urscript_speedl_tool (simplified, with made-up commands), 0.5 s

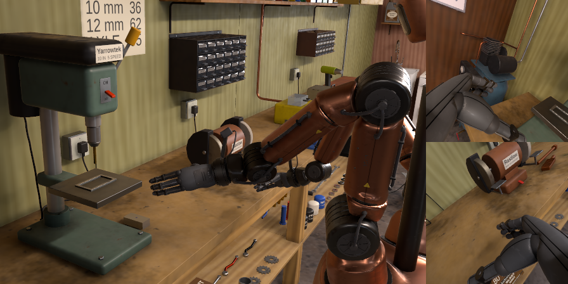R 173 597 1434, -91 38 -15, -4 29 96, 81, tips 13 -10 103, 18 89 104, 3 90 105, -11 90 102. L -87 398 989, -65 40 65, 71 1 70, 81, tips 13 10 103, 18 -89 104, 3 -89 105, -11 -90 102. Camera 1605, 1 30 96, 100 -3 0

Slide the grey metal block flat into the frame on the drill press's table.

right: speedl(in_tool([-0.001, 0.001, 0.000, 0.00, 0.00, 0.00]), a=5)
right: rq_move(0)
right: set_thumb([0.000, 0.000, 0.000])
right: set_index([0.000, 0.000, 0.000])
right: set_middle([0.000, 0.000, 0.000])
right: set_ring([0.000, 0.000, 0.000])
left: speedl(in_tool([-0.020, 0.029, 0.044, 0.01, -0.08, 0.02]), a=5)
left: rq_move(8)
left: set_thumb([0.000, -0.008, 0.002])
left: set_index([0.000, 0.010, 0.002])
left: set_middle([0.000, 0.010, 0.000])
left: set_ring([0.000, 0.010, 0.000])
